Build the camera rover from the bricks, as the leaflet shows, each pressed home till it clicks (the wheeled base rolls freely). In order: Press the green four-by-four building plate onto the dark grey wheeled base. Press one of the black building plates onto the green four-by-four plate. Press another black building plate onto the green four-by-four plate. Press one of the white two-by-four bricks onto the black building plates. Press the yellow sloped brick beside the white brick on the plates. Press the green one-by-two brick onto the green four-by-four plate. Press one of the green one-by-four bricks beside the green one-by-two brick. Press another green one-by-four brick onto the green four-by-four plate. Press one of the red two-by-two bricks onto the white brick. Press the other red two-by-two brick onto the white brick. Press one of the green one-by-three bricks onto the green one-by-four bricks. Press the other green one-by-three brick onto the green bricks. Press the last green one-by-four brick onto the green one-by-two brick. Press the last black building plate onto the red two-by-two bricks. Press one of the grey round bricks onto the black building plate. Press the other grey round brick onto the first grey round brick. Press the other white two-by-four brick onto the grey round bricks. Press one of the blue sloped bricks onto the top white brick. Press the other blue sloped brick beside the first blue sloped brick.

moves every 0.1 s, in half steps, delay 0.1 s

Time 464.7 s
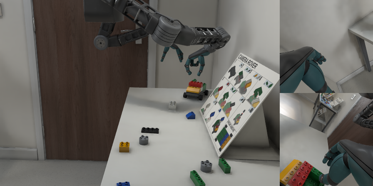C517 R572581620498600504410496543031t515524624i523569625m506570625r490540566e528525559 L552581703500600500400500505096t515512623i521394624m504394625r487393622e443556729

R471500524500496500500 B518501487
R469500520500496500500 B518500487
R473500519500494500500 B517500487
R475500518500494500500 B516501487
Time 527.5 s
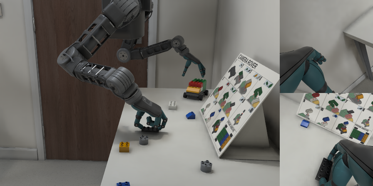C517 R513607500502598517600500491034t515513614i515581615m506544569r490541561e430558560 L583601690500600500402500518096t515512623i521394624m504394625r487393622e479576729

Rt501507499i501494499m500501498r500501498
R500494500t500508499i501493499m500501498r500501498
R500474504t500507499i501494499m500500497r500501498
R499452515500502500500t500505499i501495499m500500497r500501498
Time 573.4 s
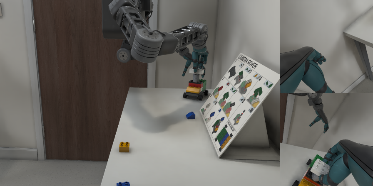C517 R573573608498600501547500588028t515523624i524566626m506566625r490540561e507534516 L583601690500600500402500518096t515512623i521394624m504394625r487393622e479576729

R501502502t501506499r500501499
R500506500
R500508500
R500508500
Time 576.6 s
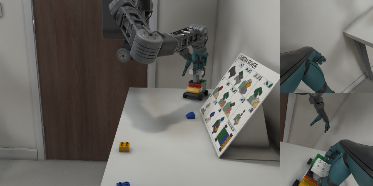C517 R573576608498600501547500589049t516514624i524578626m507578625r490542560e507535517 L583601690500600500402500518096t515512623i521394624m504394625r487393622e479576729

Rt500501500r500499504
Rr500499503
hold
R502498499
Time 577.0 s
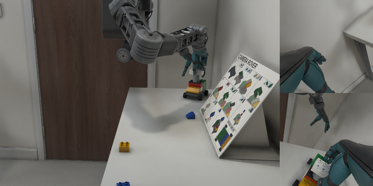C517 R573576608498600501547500589049t515515624i524578626m507579625r490540565e507535517 L583601690500600500402500518096t515512623i521394624m504394625r487393622e479576729

R502490499r500500501
R499480498
R492464495500504500500
R483454489500512500500
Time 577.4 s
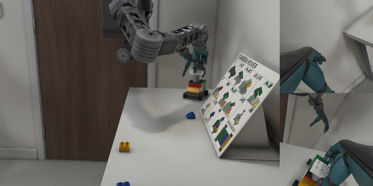C517 R573573608498600501547500588049t515515624i524578626m507579625r490540566e507534517 L583601690500600500402500518096t515512623i521394624m504394625r487393622e479576729

R472462476500524500500
R465478470500530500500
R473492480500522500500
hold
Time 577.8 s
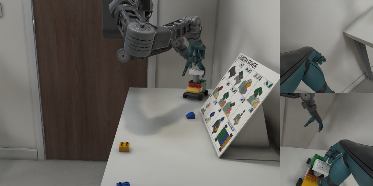C517 R567566603499600501561499579049t515515624i524578626m507579625r490540566e501528512 L583601690500600500402500518096t515512623i521394624m504394625r487393622e479576729

R500500500
hold
hold
Re498518507
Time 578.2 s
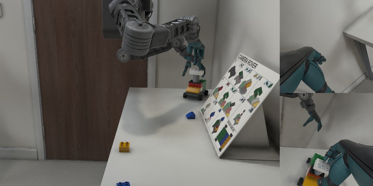C517 R566566603499600502562499578049t515515624i524578626m507579625r490540566e499527511 L583601690500600500402500518096t515512623i521394624m504394625r487393622e479576729

Re495538515
Re493550520
Re491554522
R500500500e492560529
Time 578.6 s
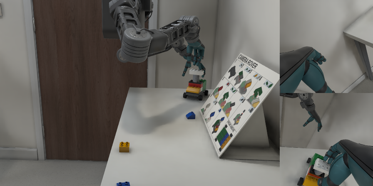C517 R566566603499600502562499579049t515515624i524578626m507579625r490540566e497534513 L583601690500600500402500518096t515512623i521394624m504394625r487393622e479576729

Re491562533
Re493564539
Re491566544
Re492568552
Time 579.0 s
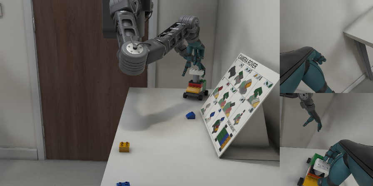C517 R566566603499600502562499579049t515515624i524578626m507579625r490540566e495546520 L583601690500600500402500518096t515512623i521394624m504394625r487393622e479576729

R501500502e494568558
Re496568563
Re498554556
hold
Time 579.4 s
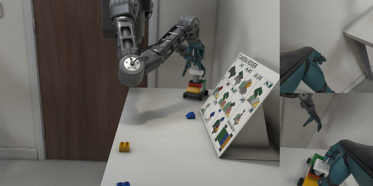C517 R566566603499600502562499578049t515515624i524578626m507579625r490540566e493561531 L583601690500600500402500518096t515512623i521394624m504394625r487393622e479577729

hold
R499500498
hold
hold
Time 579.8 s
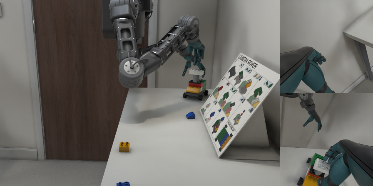C517 R566566603499600501562500579049t515515624i524578626m507579625r490540566e493564535 L583601690500600500402500518096t515512623i521394624m504394625r487393622e479577729

R504500482501516502500
R509502460499532503500
R512506446498538501500e464498494
R513510444498540501500
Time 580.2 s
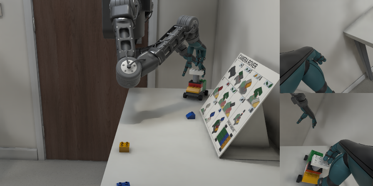C517 R567566598498600501573500569049t515515624i524578626m507579625r490540566e490563534 L583601690500600500402500518096t515512623i521394624m504394625r487393622e479577729

R510520443498540501500
R507528440497540499500
R499530441497538499500
R494528445498538501500
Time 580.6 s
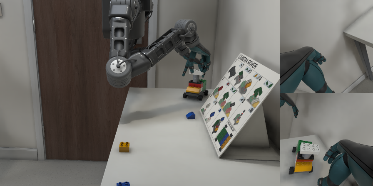C517 R570571585499600501589501545049t515515624i524578626m507579625r490540566e481563533 L583601690500600500402500518096t515512623i521394624m504394625r487393622e479576729

R489524449498540501500
R488522451499540498500e447506518
R484518452497540499500e451508523
R485518454498540501500
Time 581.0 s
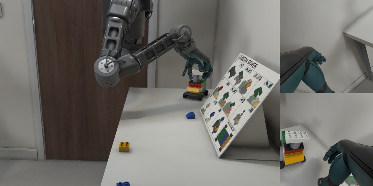C517 R567576575499600501598501518049t515515624i524578626m507579625r490540566e469563535 L583601690500600500402500518096t515512623i521394624m504394625r487393622e479576729

R488516456498540501500
R489518455498538501500
R489516455498538501500
R488516457498540501500
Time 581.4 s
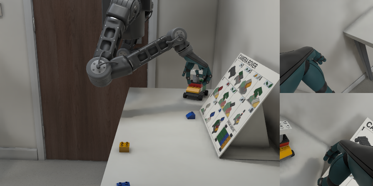C517 R565579565499600501599501490049t515515624i524578626m507579625r490540566e462564539 L583601690500600500402500518096t515512623i521394624m504394625r487393622e479576729

R486516458498540501500
R485516459498538501500
R481514462498538501500
R480514465498540501500
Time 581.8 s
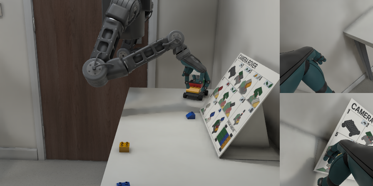C517 R562582556499600501593501462049t515515624i524578626m507579625r490540566e457566544 L583601690500600500402500518096t515512623i521394624m504394625r487393622e479576729

R479516467497540499500
R478516470498540501500
R479516474498538501500
R482514475498538501500
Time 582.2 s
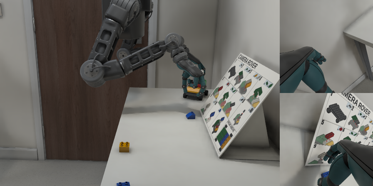C517 R557586549499600501578501437049t515515624i524578626m507579625r490540566e454569550 L583601690500600500402500518096t515512623i521394624m504394625r487393622e479576729

R485516476498538501500
R486516480498540501500
R481514484500540500500
R476514488500540500500
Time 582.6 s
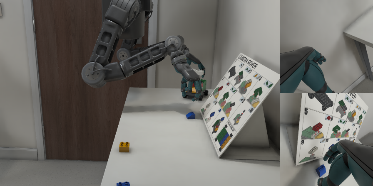C517 R554589544499600500557501418049t515515624i524578626m507579625r490540566e454572557 L583601690500600500402500518096t515512623i521394624m504394625r487393622e479576729

R474516488498538501500
R480516486498538501500e507512523
R499516479498538501500e529516515
R517514470498538501500
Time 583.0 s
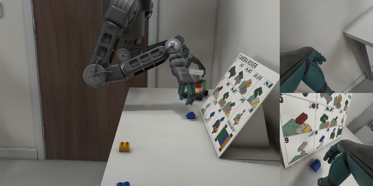C517 R550592541500600500531500405049t515515624i524578626m507579625r490540566e455575563 L583601690500600500402500518096t515512623i521394624m504394625r487393622e479576729

R525510471500532500500
R522508479500522500500
R511506489498512501500
R503502497
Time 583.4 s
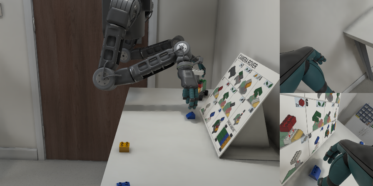C517 R554594536500600500511500401049t515515624i524578626m507579625r490540566e464578565 L583601690500600500402500518096t515512623i521394624m504394625r487393622e479576729

hold
hold
R509518501
R516538503
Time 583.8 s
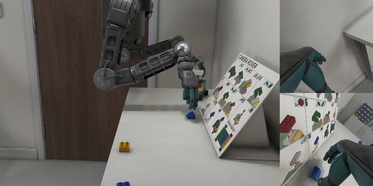C517 R554595536500600500510500401049t515515624i524578626m507579625r490540566e466579565 L583601690500600500402500518096t515512623i521394624m504394625r487393622e479576729

R514544503
R507536502
R500528500
R497520499
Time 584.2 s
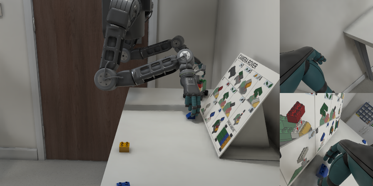C517 R557603536500600500511500401049t515515624i524578626m507579625r490540566e466579567 L583601690500600500402500518096t515512623i521394624m504394625r487393622e479576729

R498510501
hold
hold
hold
Rt500505500i500495500m500495500
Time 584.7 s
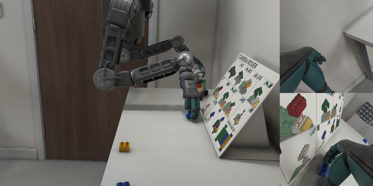C517 R556605536500600500511500401049t515515624i524578626m507579625r490540566e465579567 L583601690500600500402500518096t515512623i521394624m504394625r487393622e479576729

hold
Rt500505500i500495500m500495500
Rt500504500i500494500m500495500
Rt500504500i500494500m500495500
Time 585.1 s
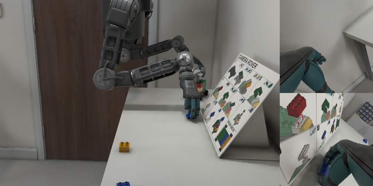C517 R556605536500600500511500401038t515520624i524573626m507573625r490540566e465579567 L583601690500600500402500518096t515512623i521394624m504394625r487393622e479576729

Rt500504500i500494500m500495500
Rt500504500i500494500m500495500
Rt500505500i500494500m500495500
Rt500501500i500498500m500499500
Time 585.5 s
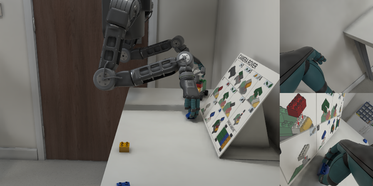C517 R556605536500600500511500401029t515523625i524566626m507567626r490540566e465579567 L583601690500600500402500518096t515512623i521394624m504394625r487393622e479576729

Rt500506499i499497499m500498499r500500499
R501486502i499498499r500500497
R501464504500498500500t500508499i499496499m500497499e508498488
R506440517500492500500t501507499r500500497e517498483
R514424537502484499500e526500484
